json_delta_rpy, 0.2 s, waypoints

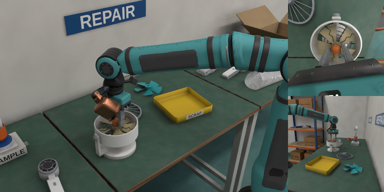R 478 331 924, 0 -1 -100, -94 -33 0, 38. Camera -307 732 1559, 71 -47 -52, -56 -83 0

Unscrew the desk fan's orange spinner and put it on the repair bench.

{"arm": {"position": {"x": -0.2, "y": 0.1, "z": -0.1}, "rotation": {"roll": 0.1, "pitch": -0.1, "yaw": -58.0}}}
